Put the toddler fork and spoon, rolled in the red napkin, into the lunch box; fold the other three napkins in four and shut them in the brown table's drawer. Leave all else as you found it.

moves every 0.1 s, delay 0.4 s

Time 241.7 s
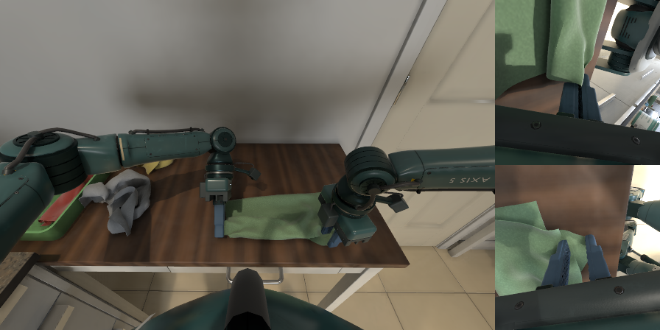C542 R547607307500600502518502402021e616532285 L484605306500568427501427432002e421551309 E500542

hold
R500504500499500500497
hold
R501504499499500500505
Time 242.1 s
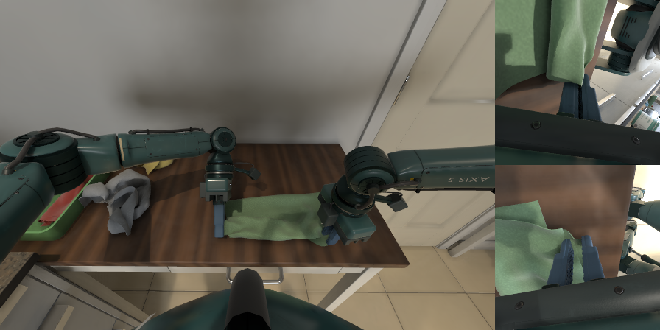C542 R547607308500600502518502402013e616532285 L484605306500568427501427432002e421551309 E500542

hold
hold
R500503500
hold
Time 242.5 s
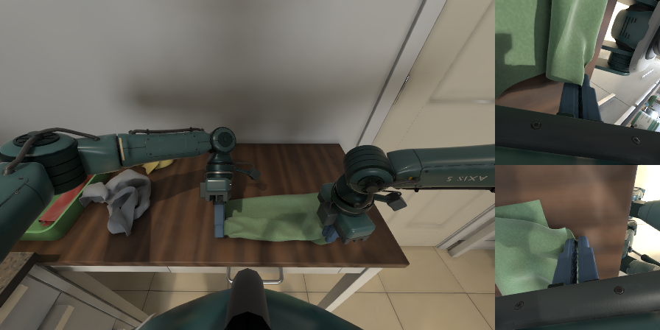C542 R547607308500600502518502402005e616532285 L484605306500568427501427432002e421551309 E500542

R500504500
hold
hold
R500503500
hold
hold
R500504500
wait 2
R500503500
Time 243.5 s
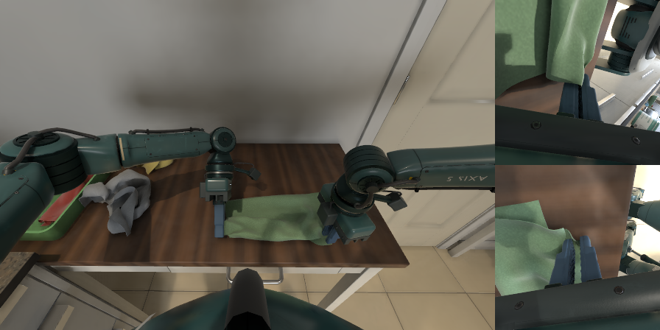C542 R547607308500600501518501402009e616532285 L484605306500568427501427432002e421551309 E500542

hold
hold
R500504500
hold
hold
R500503500
hold
hold
R500504500
hold
hold
R500503500
hold
hold
hold
R500504500
hold
hold
hold
R500503500
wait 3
R500504500
hold
hold
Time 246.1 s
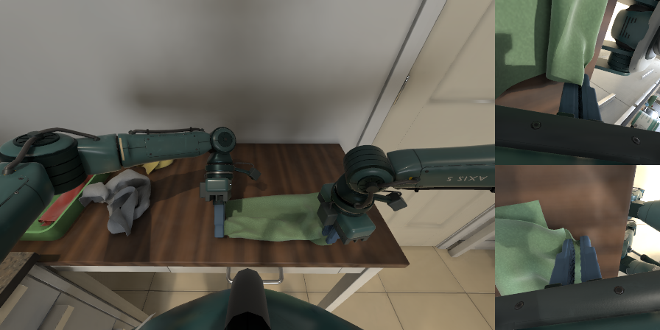C542 R547607308500600501518501402009e616532285 L484605306500568427501427432002e421551309 E500542

R500503500
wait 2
R500504500
hold
R500503500500500500497
hold
R500504500
R501504500499500500504
R500503500499501500497
R500503501500501500497
R501504500500500500500
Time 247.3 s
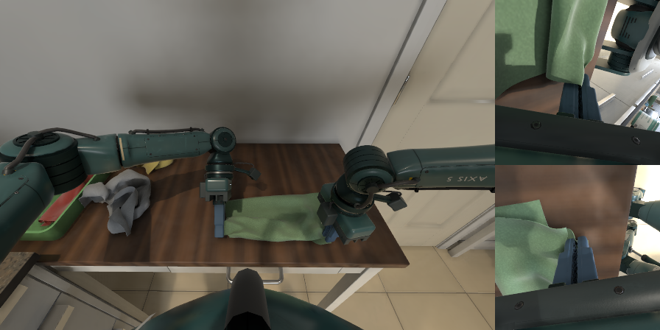C542 R547607308500600502518502402003e616532285 L484605306500568427501427432002e421551309 E500542

R501504500
hold
R501503500499500500504
hold
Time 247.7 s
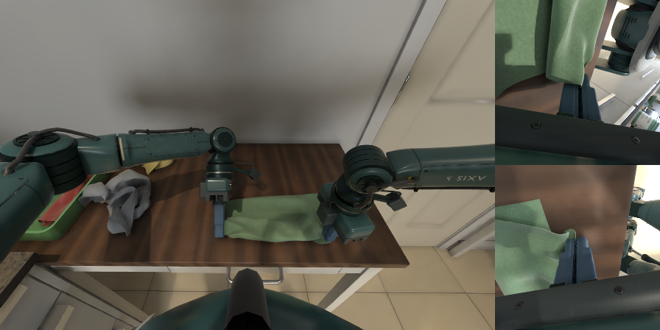C542 R547607308500600502517502402002e616532286 L484605306500568427501427432002e421551309 E500542

R501504500
hold
hold
R501496502500501500500 L500495503505500500500
R501488504499503500500 L500488506511501500500e493482500
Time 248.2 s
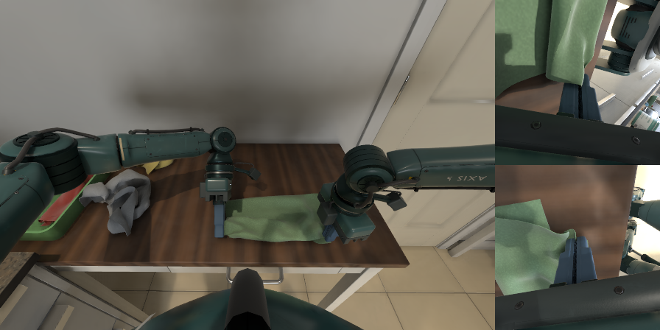C542 R547607308500600502518502402002e616532286 L484605306500568427501427432002e421551309 E500542

R500479506499503500500 L500480508513501500500e492475500
R501473507499503500500 L499476508513500500500
R501468508500503500500 L499472509512500500500
R501466508500503500500 L499469509512500500500
R500466507499503499500e498483499 L499470508512500500500
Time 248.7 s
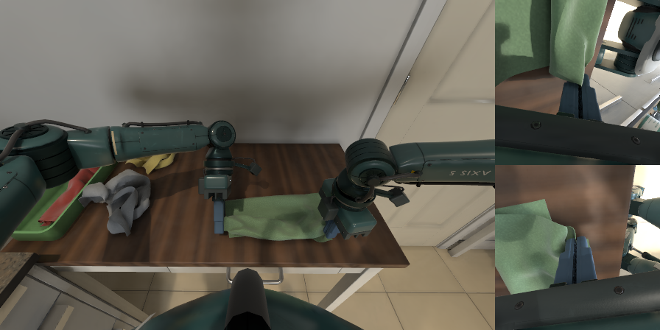C542 R547603309500600501515501401002e616531285 L484602308500575434500434425002e419547309 E500542

R500467505499503499500e498484499 L499470507512500500500
R500466502500503500500e498485497 L499469504511500500500
R501466500500502500500e500486495 L500467501510501500500
R501463499500502500500e499485495 L500464498510501500500
